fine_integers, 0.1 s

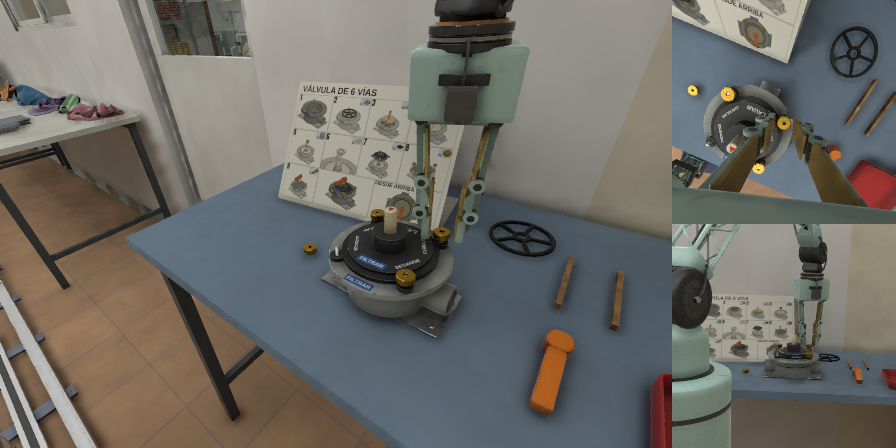R 699 -345 126, 0 0 -100, 34 -94 0, 35. Base. Camera 276 -490 406, 64 55 -54, 62 -78 -6
69874,-34453,12633,30906,5451,-22,3521,0,0,0

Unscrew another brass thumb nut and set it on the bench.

69870,-34448,12633,31388,-4,-33,3525,3,11,-2
